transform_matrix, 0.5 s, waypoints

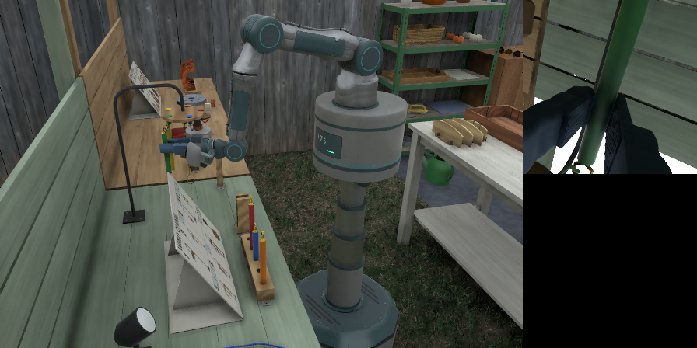R 719 -199 1096, 78 -62 -1, 62 78 -1, 16. Base. Camera 1190 1118 1676, -49 -75 -45, -83 56 -2
matrix: -0.012 0.621 0.783 0.719 -0.003 0.783 -0.621 -0.199 -1.000 -0.010 -0.007 1.096; gripper: 0.016
base: 0.000 0.000 0.000

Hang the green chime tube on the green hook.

matrix: -0.010 0.622 0.783 0.701 -0.004 0.783 -0.622 -0.202 -1.000 -0.010 -0.005 1.081; gripper: 0.013
